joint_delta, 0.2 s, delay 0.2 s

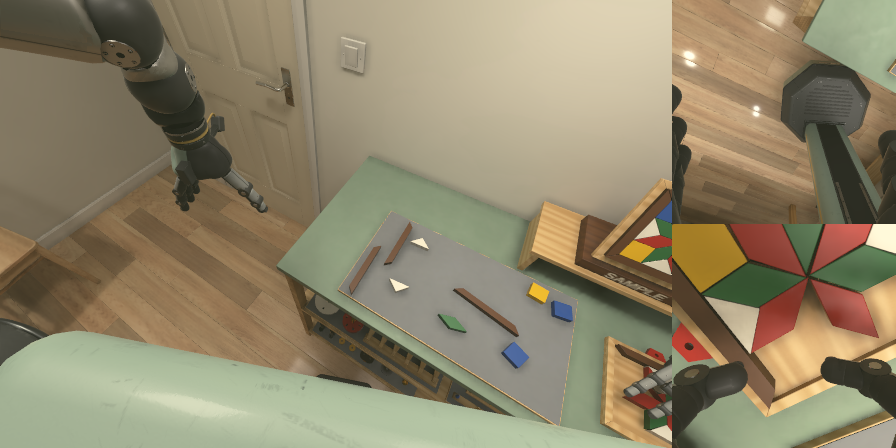R joints 57 90 -88 79 -60 5 -50, 319 -671 56, -3 0 -100, -66 75 2, 44, tips 0 -32 129, 23 97 134, 0 30 131, -23 102 130. L joints -31 134 33 127 -61 25 -112, 426 286 321, 0 0 -100, 0 -100 0, 126, tips 0 76 145, 23 -74 147, 0 -74 147, -23 -74 147. Torso joints 864. Base. Camera 124 11 730, 57 10 -82, 17 -99 0

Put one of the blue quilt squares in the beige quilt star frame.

R514461529579453376240501t500500501i500506496m500500500r500500499 L501500500501500500501500 B500500500
